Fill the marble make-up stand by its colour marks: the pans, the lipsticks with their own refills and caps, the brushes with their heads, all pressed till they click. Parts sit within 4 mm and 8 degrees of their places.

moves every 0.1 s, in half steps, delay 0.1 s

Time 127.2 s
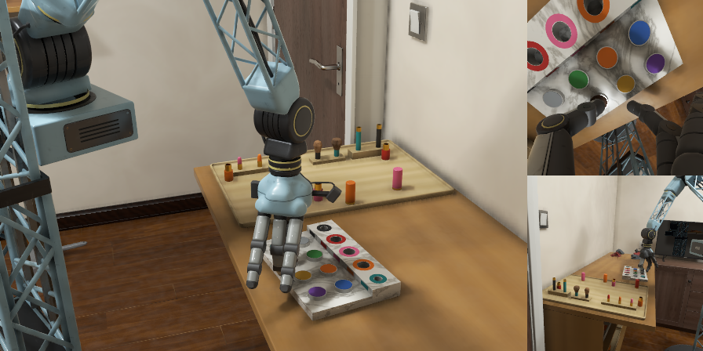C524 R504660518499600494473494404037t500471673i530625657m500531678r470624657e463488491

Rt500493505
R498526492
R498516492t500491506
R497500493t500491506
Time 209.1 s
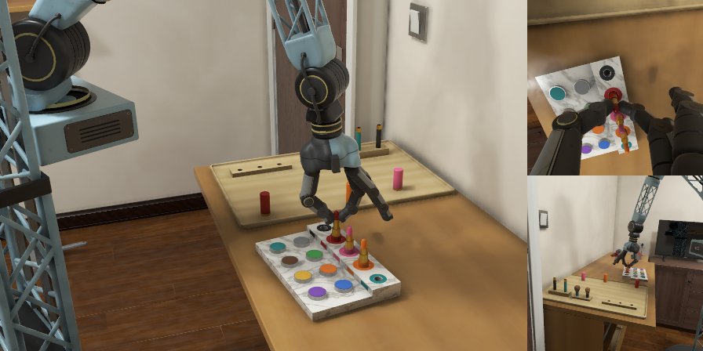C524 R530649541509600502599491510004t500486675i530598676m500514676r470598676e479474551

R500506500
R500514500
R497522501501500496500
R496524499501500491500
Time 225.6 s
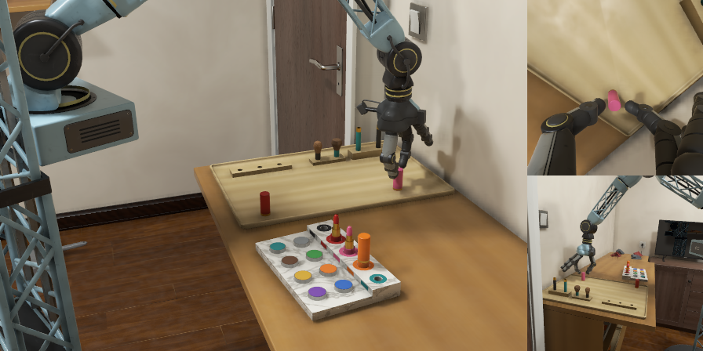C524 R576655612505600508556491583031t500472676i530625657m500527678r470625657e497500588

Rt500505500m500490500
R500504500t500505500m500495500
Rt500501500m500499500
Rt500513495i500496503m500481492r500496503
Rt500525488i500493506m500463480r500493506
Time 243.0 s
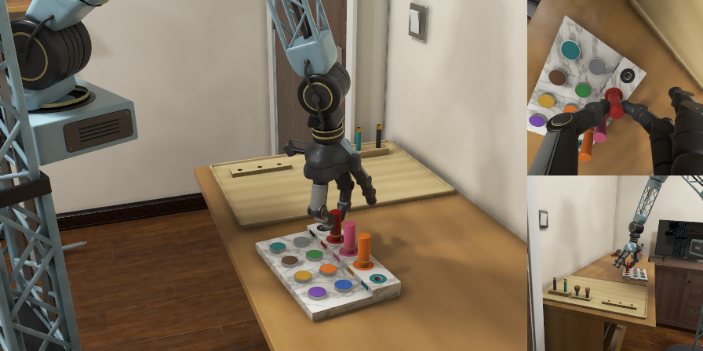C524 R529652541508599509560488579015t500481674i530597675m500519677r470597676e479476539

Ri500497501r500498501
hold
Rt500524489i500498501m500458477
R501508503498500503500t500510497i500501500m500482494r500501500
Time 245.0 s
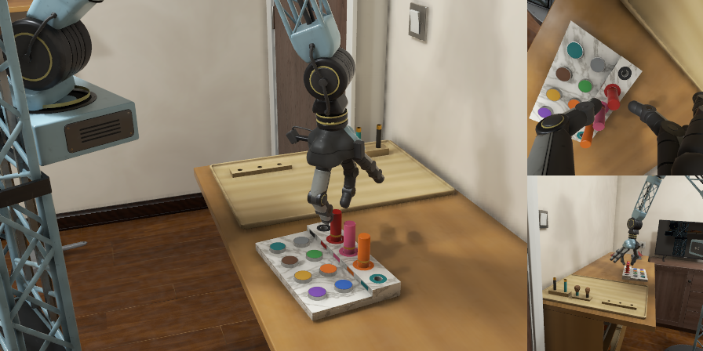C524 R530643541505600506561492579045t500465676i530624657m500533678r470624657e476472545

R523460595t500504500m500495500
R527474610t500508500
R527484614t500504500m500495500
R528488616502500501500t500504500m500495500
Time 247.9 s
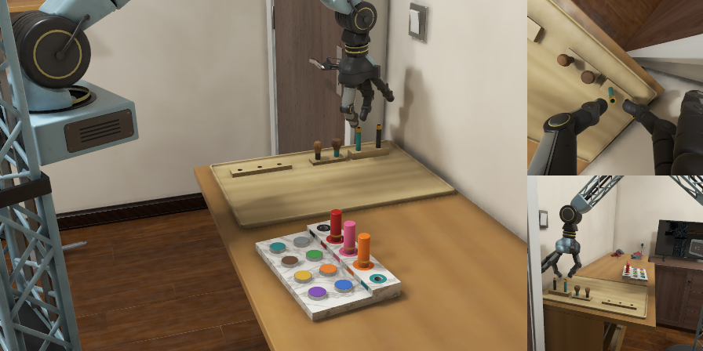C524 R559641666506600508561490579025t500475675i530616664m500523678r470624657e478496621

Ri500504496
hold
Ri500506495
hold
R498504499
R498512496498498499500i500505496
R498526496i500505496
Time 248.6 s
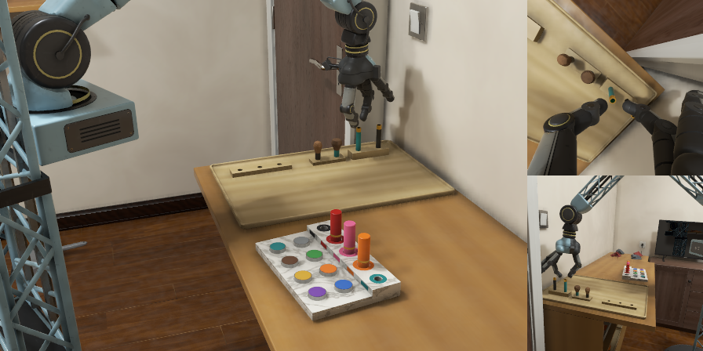C524 R559641666506600508561490579025t500475675i530618663m500523678r470624657e479496621

R500536500i500505496
R500542500i500504496
R500544500t500501500m500499500
R500534500t500504500m500495500
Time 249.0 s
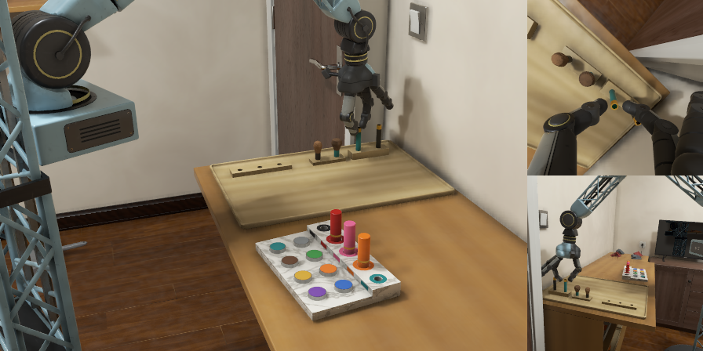C524 R559648666506600507560491579025t500475675i530623659m500523678r470624657e480500622

R500522500
Rt500504500m500495500
Rt500504500m500495500
Rt500504500m500495500
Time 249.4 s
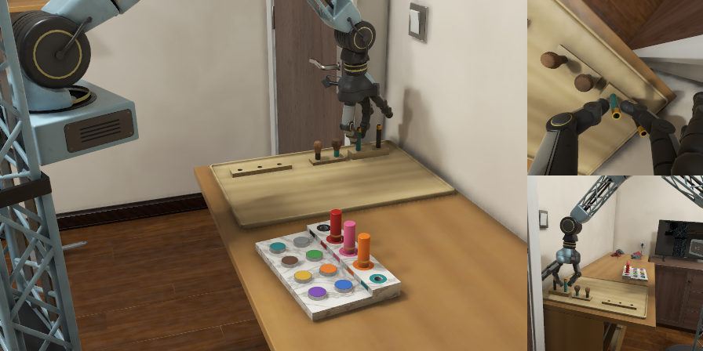C524 R559653666506600507560491579017t500478675i530624657m500518678r470624657e482503623

R500500500t500504500m500496500
Rt500499500m500499499
Rt500503499i500498502m500494497r500498502
Rt500506497i500494505m500488495r500493506
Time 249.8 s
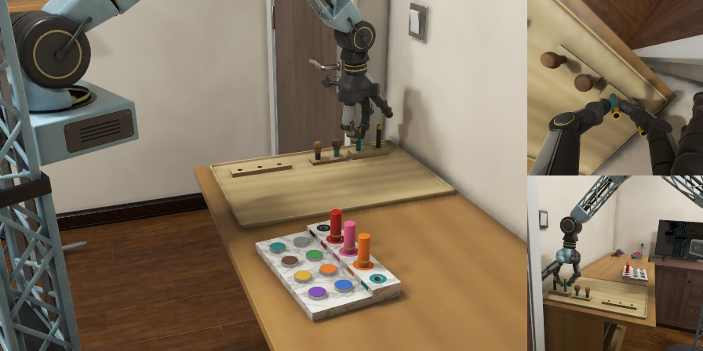C524 R559653666506600507560490579011t500481676i530624657m500516678r470624657e482503623

R500492500t500509496i500493506m500486494r500493506
R500480500i500492506m500487495r500492506
R498458499t500508497i500492506r500492506
R499442494i500492506r500492506
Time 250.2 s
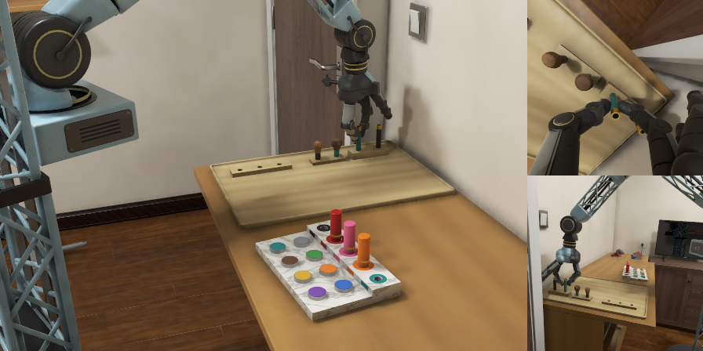C524 R559651666506600507560490579009t500482675i530617663m500514677r470617663e482502622

R497430472i500492505r500492505
R496428442i500492505r500492505e475440462
R494436412i500492505r500492505
R490450397i500492505r500492505
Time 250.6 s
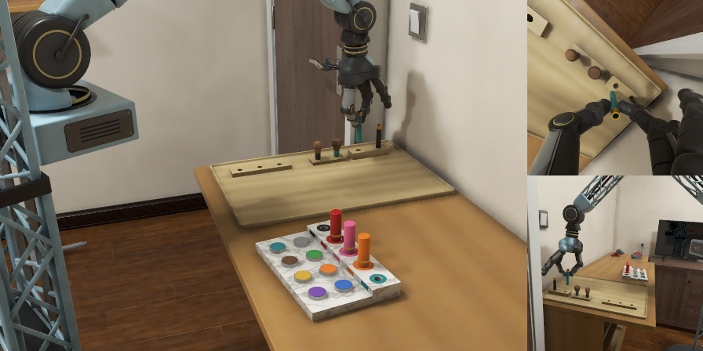C524 R559639660507600507560490579009t500482675i530607670m500514677r470607670e477492617

R491464388i500492504r500493504
R491470385500502500500
R489474384i500496502
R489478384i500496502
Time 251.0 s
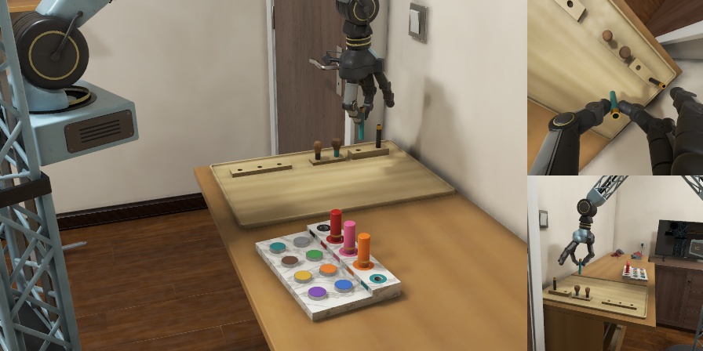C524 R557630638507599508561489579009t500482675i530598675m500514677r470599675e475480604

R490482382
R490484382
R489486384
R489488384
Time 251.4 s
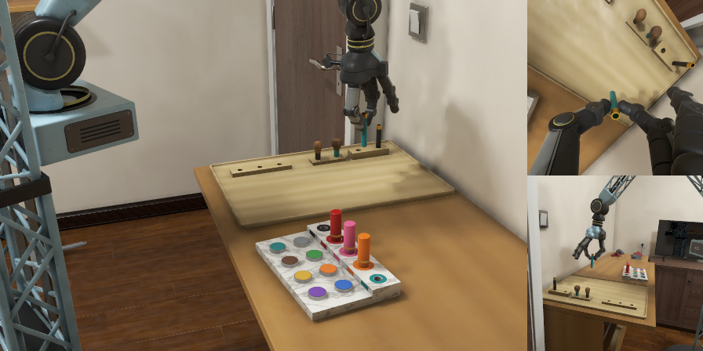C524 R555626614507599508561489579009t500482675i530595677m500514677r470599675e473473590

R490490382
R490492380
R488492381499502502500
R487494383e494488448
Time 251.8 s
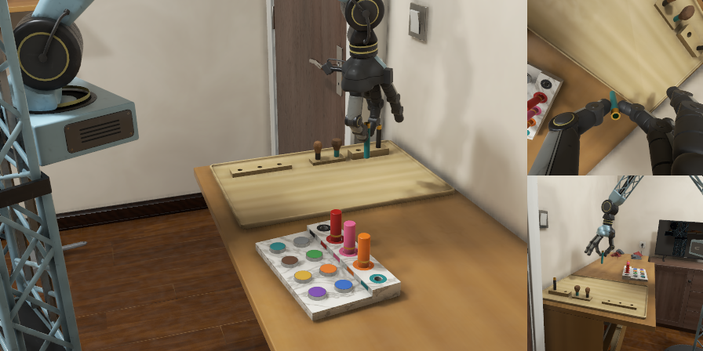C524 R553624590507599508561489579009t500482675i530594677m500514677r470599675e472469576

R490496382
R490496382
R490498380
R488500381
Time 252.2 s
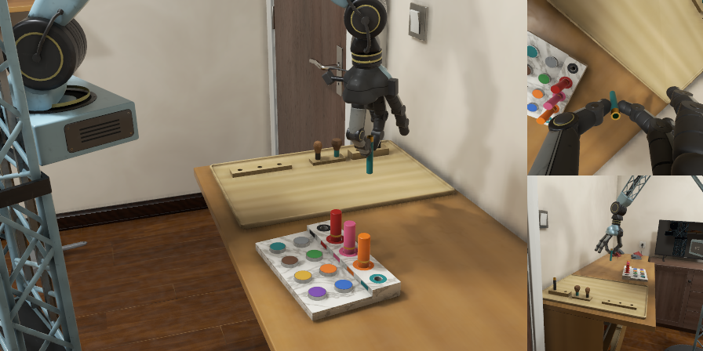C524 R551623566507599508561490578009t500482675i530594677m500514677r470599675e471467564

R487504383
R489504384
R490506382497502501500
R490508382
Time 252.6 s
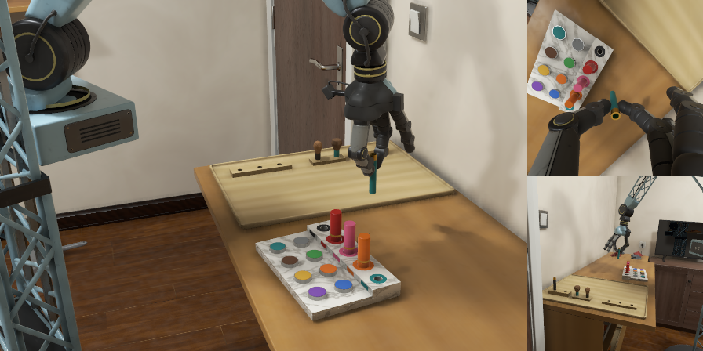C524 R548623542506599508561490578009t500482675i530594677m500514677r470599675e470467551

R490512382
R490516382
R488528386
R488540396
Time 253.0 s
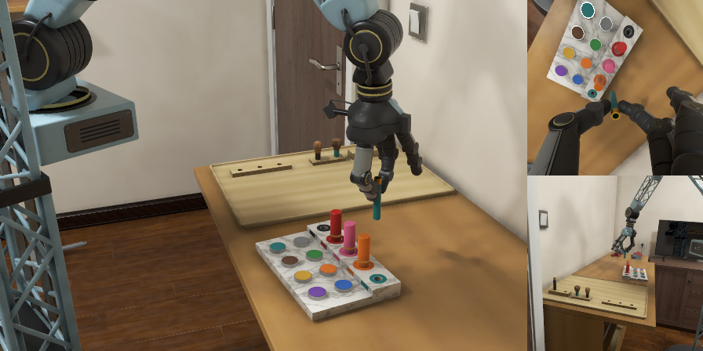C524 R547626518506600507562490578009t500482675i530594677m500514677r470599675e471469538

R492558430
R498570467
R501566496e534538485
R501548503e526528493
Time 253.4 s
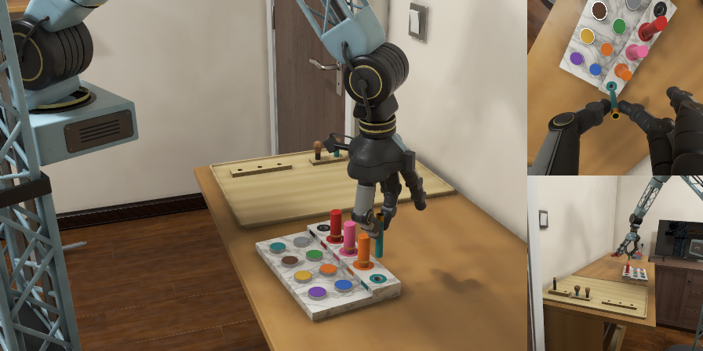C524 R545637503506600508562490578009t500482675i530594677m500514677r470599675e476477527

R499526502e514516497
R497514501e507508497
R500504500e501502498
hold
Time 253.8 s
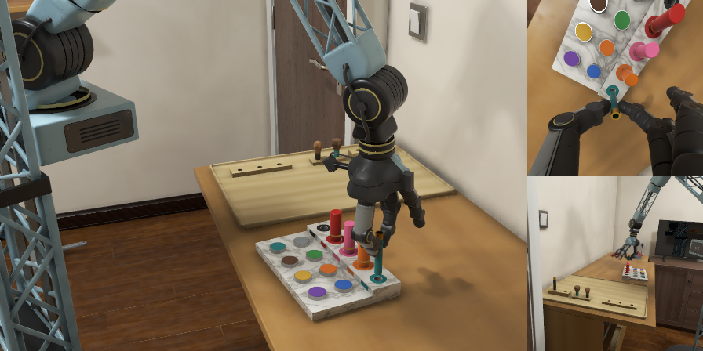C524 R545644503506600507562490578009t500482675i530594677m500514677r470599675e479481526

hold
hold
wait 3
R501506503502500501500
R502514504501500503500
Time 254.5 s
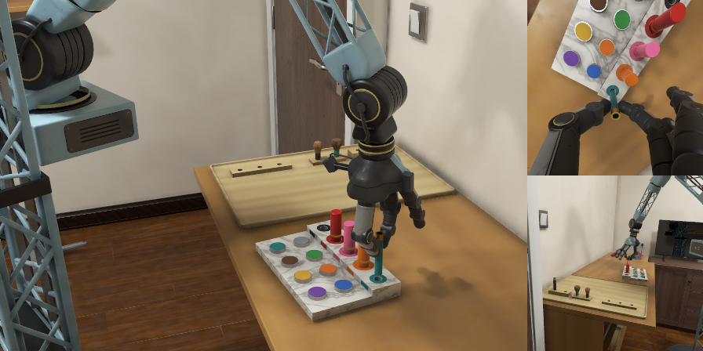C524 R545644503506600507562490578009t500482675i530594677m500514677r470599675e479481526

R503518502
R502518501
R500518500
R500520500
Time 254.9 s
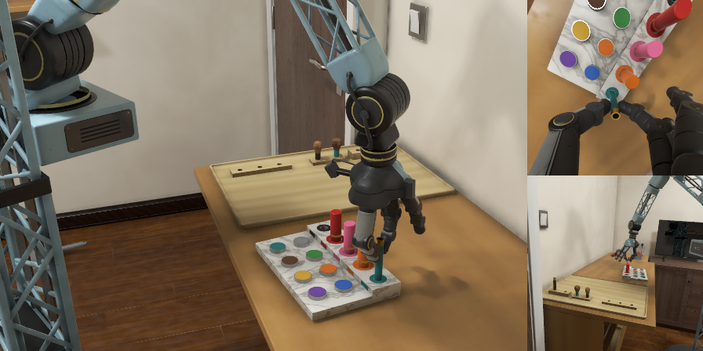C524 R546648504505600507562491578009t500482675i530594677m500514677r470599675e482484526

R500518500
R499514502
hold
hold
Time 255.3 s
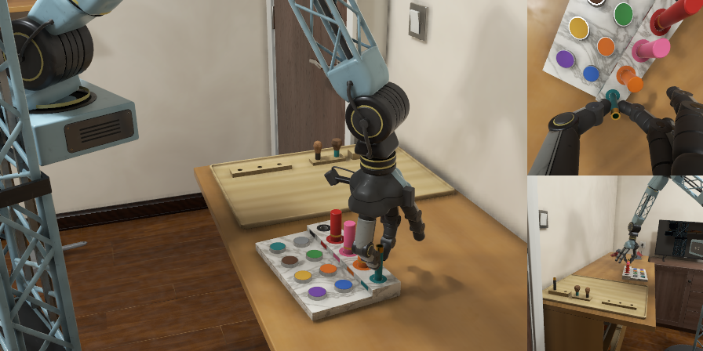C524 R546651504505600507562491578009t500482675i530594677m500514677r470599675e483486524

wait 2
R500500500t500504499m500494498
R500502500t500499500m500499500
Rm500501500
hold
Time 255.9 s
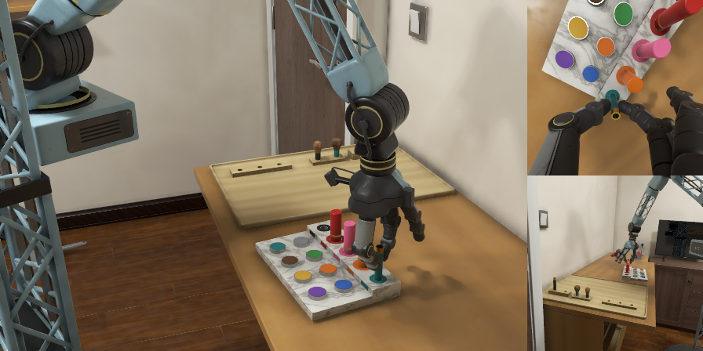C524 R546651504505600507562491578011t500481675i530594677m500515678r470599675e483486524

Rt500499500m500501500
Rm500501500
Rt500495500i500502499m500505500r500502499
Rt500491500i500516491m500509500r500514492
Rt500493500i500520488r500516490
Ri500519488r500513491
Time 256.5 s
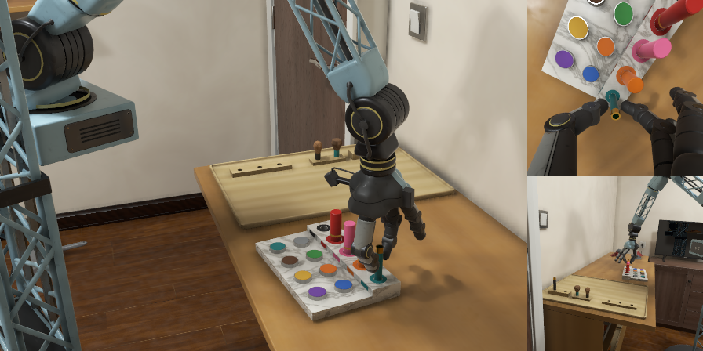C524 R546651504505600507562491578024t500475675i530603672m500522678r470607671e483486524

Ri500514490r500510492
R500492500i500510492m500501500r500511491
R500482500i500507494r500509493
R500462500i500505496
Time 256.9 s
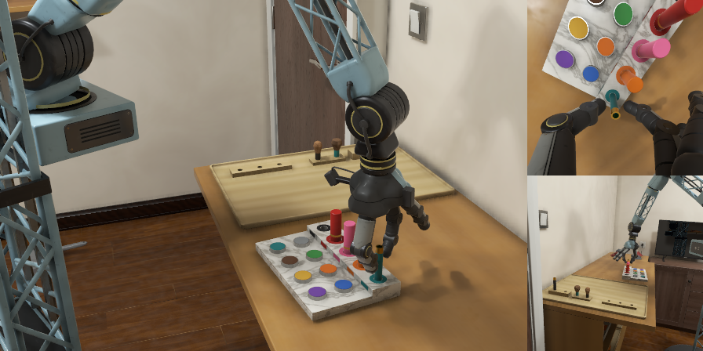C524 R546650504505600507562491578030t500472675i530621660m500525678r470621660e483486524

R498446503r500502498
R503434524500492500500
R509434552500484500500m500499500
R516448583498476499500m500499500e484466556
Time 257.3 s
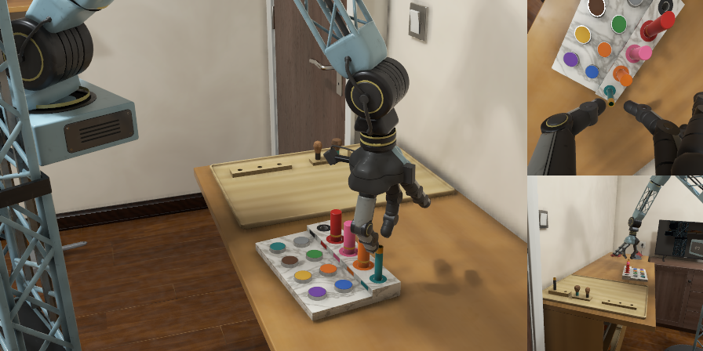C524 R546639506505600508560491580030t500472675i530625657m500525678r470622660e479480527

R518464602498472499500t500502500i500498502m500495499r500502498
R519476612498470499500t500500501i500500501m500500501r500504496
R520480613499468497500m500501500
R519486614499468497500t500503500i500499501m500495499r500504497
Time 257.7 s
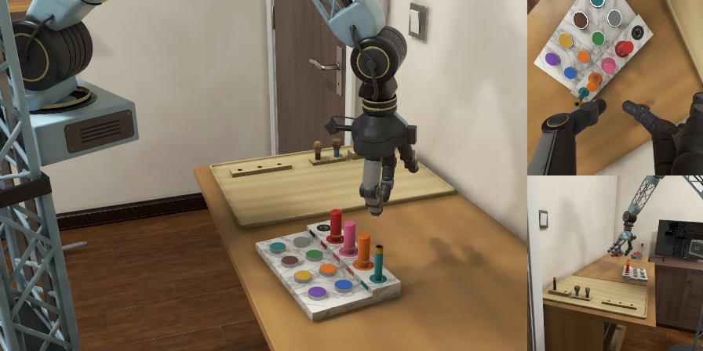C524 R550632527505600507543491590027t500472676i530625657m500523678r470620661e476474538

R519488614499468497500t500501500i500500499m500499500r500505496
R520490613499468497500t500502500i500501499m500498500
R519492612499468497500i500502498m500502501
R519494614501468496500i500504496
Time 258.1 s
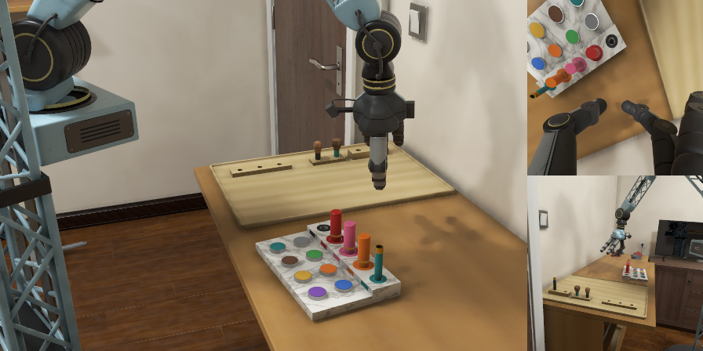C524 R554630550506600508521491597024t500474676i530622660m500521678r470623658e476472548

R519494614502468497500
R519496614502468497500
R522496611501468496500i500504496
R519498614501468496500
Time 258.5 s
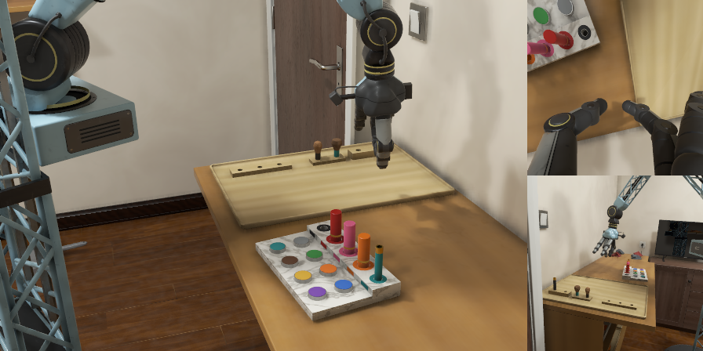C524 R557629573506599510498491600025t500474676i530622660m500522678r470623658e478473556

R519498614502468497500
R520500613501468498500
R520502610502468497500e519520547
R519502614502468497500e519522547
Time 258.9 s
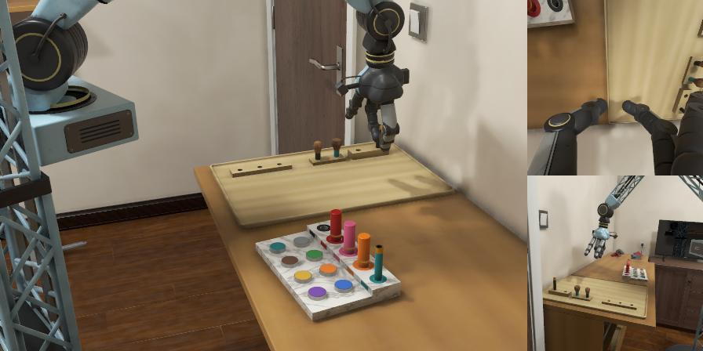C524 R561629596505599511475491596025t500475676i530622660m500522678r470623658e481476564

R518504613502468497500
R520506613502468497500
R520506613502468497500
R519508614502468497500
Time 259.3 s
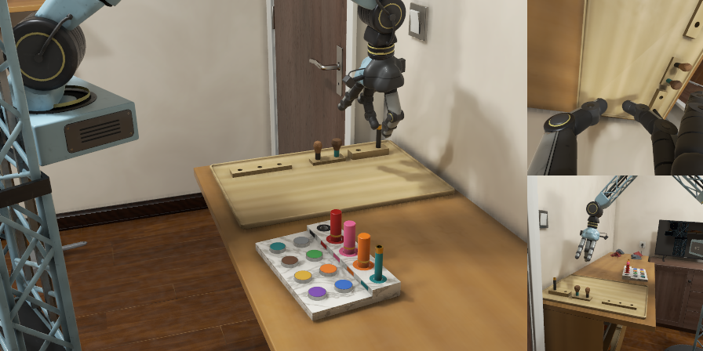C524 R565630619504599513453490588025t500475676i530622660m500522678r470623658e485481574

R518510613502468497500
R520512610503468495500
R520512613503470495500
R520518610502470497500
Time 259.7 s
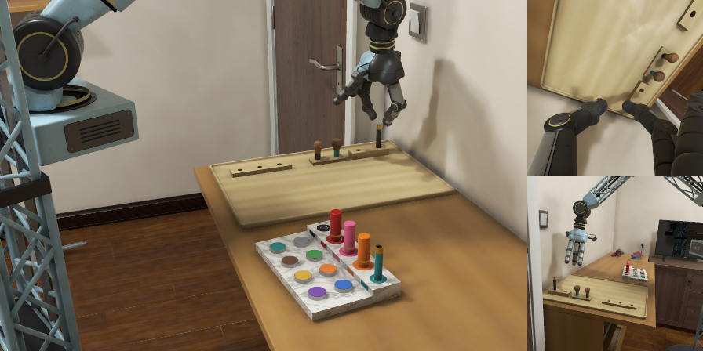C524 R569632642503599516434490575025t500475676i530622660m500522678r470623658e490489583

R518522609504470498500
R516526595504472498500
R513526577504478498500
R509526554502484497500
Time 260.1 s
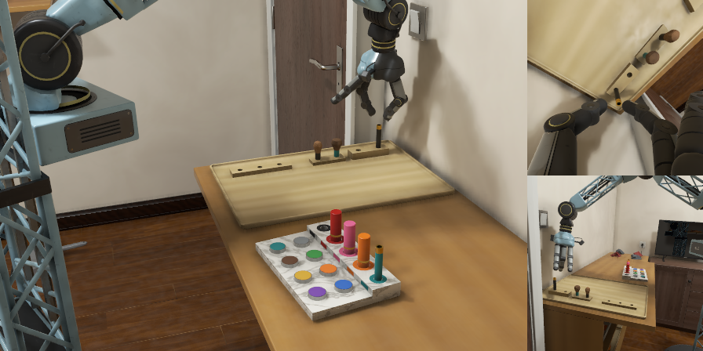C524 R573636663500598518420490560025t500475676i530622660m500522678r470623658e496501592

R506526533501490498500
R504518515
R501510506
hold
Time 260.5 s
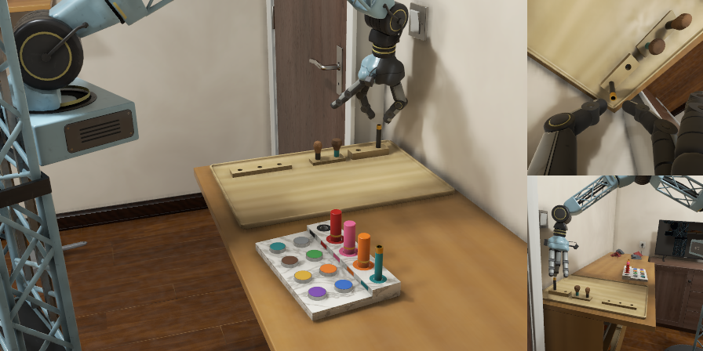C524 R574641670500598518417490554025t500475676i530622660m500522678r470623658e499509596

R498500499
hold
hold
R500500500
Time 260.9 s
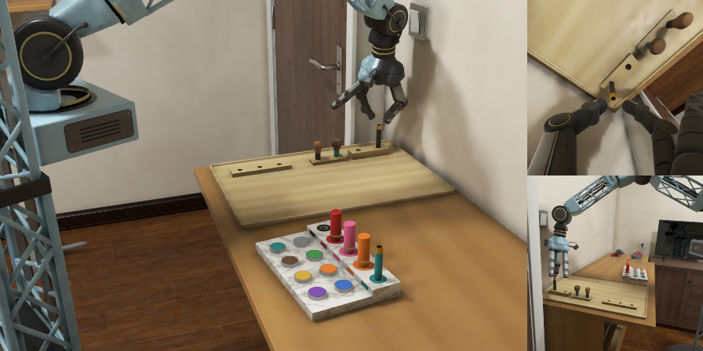C524 R574641670500598518417490555025t500475676i530622660m500522678r470623658e499509596

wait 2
R500506500
R499514497
R499526497
R501536498
R500542500
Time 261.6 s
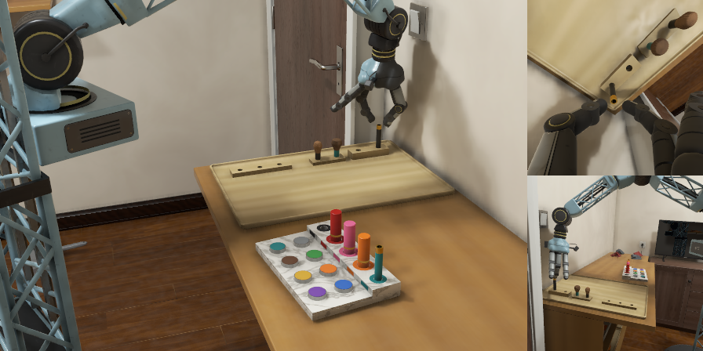C524 R574644669500598518417490555025t500475676i530622660m500522678r470623658e500510596

R500544500t500502500i500503497m500498500
R498532499t500505500m500495500
R498520499t500505500m500495500
R500510500t500505500m500495500
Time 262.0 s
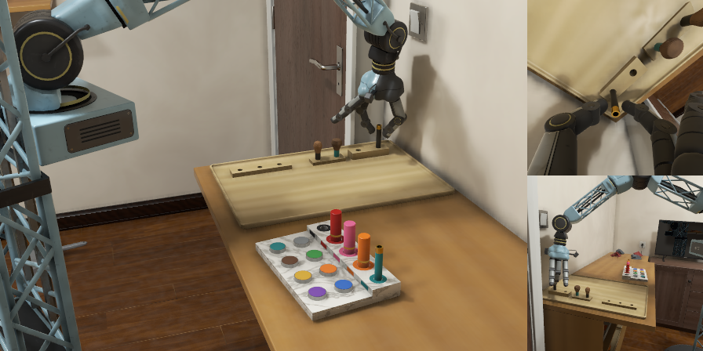C524 R574652669500598518417490555021t500476676i530621660m500521678r470623658e502516597

Rt500505500m500494500
Rt500505500
Rt500501499m500498499
Rt500504498i500502498m500493497r500500499
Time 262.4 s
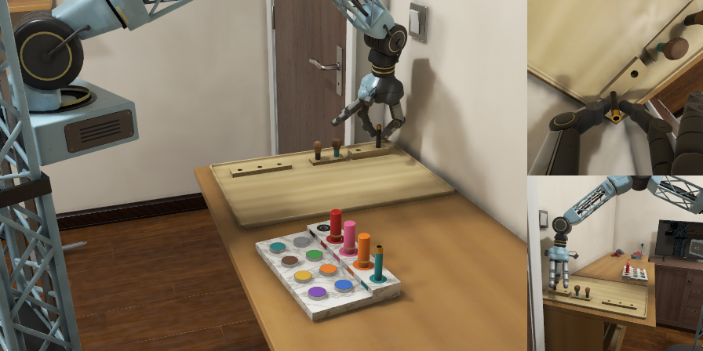C524 R574653669500598518417490555011t500481676i530621660m500516679r470623658e502516598

Rt500507497i500498501m500488495r500496503
R500498500t500509497i500494504m500486494r500492506
R500490500i500493505r500493506
R500480500t500509496i500496503m500486494r500495503
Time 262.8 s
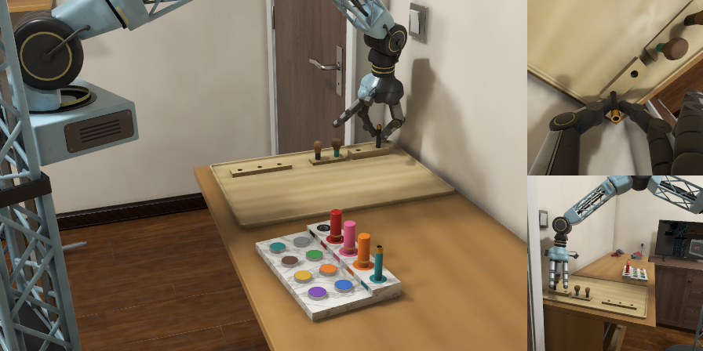C524 R574653669500598518417490555009t500482676i530615665m500514678r470615665e502516598

R498460499i500499501r500498502
R494448494500504500500i500501499r500497502
R483448464500514500500t500509497i500501499r500493504
R470462429500526500500r500494503
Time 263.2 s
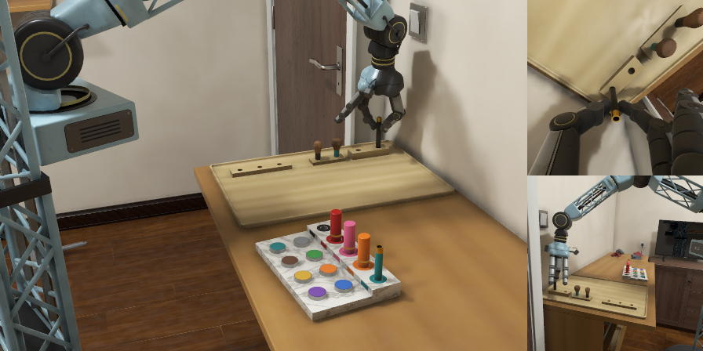C524 R574646669501598518417490555009t500482675i530608670m500514678r470609669e500511596

R461474404500534500500e462418463
R456482398500538500500i500503498r500495502
R453490398499538502500r500494503
R455492395501538503500r500493503
